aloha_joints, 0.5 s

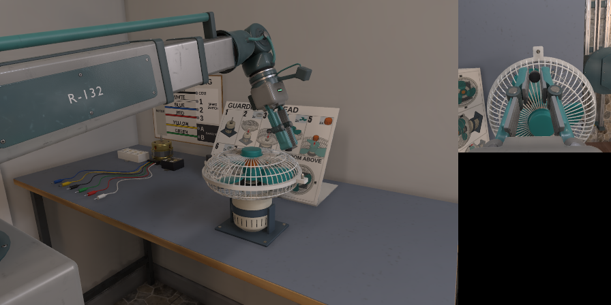R joints 3 99 74 74 -25 -97 84, 648 -127 237, -1 -41 -91, -100 1 0, 15. Torso joints 678. Base. Camera 0 -428 412, 79 56 -27, 57 -82 -2
[0.055, 1.729, 0.074, 0.074, -0.431, -1.699, 1.468, 0.15, 0.678, 0.000, 0.000, 0.000]

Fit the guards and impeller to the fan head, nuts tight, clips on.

[0.116, 1.664, 0.068, 0.068, -0.434, -1.606, 1.426, 0.00, 0.678, 0.000, 0.000, 0.000]
